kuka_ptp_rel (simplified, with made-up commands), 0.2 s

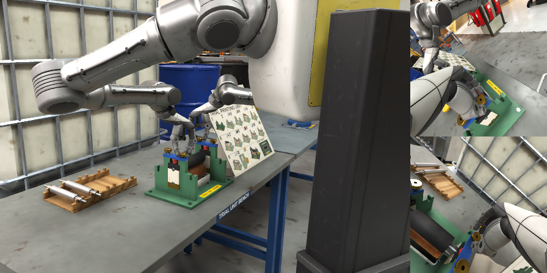R joints 45 25 -56 94 33 -63 30, 669 -3 181, 1 -1 -100, 79 62 0, 27, tips 15 29 134, 26 72 135, 6 72 135, -11 43 70. L joints 41 57 -64 123 61 -48 -2, 510 134 182, -1 1 -100, -30 95 1, 26, tips 15 -29 134, 26 -72 136, 7 -72 136, -11 -43 71. Torso joints 876. Base. Camera -534 568 539, 86 -43 -26, -44 -90 2

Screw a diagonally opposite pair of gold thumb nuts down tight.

R: PTP_REL {A1 2.63, A2 2.14, A3 -1.44, A4 -1.58, A5 11.17, A6 4.33, A7 -13.46}
R: GRIP(20.4)
R: SET_thumb({thumb_x 1.2, thumb_y 5.5, thumb_z 0.0})
R: SET_index({index_x 0.0, index_y -4.6, index_z 0.0})
R: SET_middle({middle_x 0.0, middle_y -4.1, middle_z 0.0})
R: SET_ring({ring_x 0.0, ring_y -0.1, ring_z 1.3})
L: PTP_REL {A1 -5.26, A2 -2.32, A3 2.81, A4 1.74, A5 -13.21, A6 -4.21, A7 14.59}
L: GRIP(19.3)
L: SET_thumb({thumb_x 0.6, thumb_y -5.0, thumb_z 0.0})
L: SET_index({index_x 0.0, index_y 5.9, index_z 0.0})
L: SET_middle({middle_x 0.0, middle_y 4.9, middle_z -0.1})
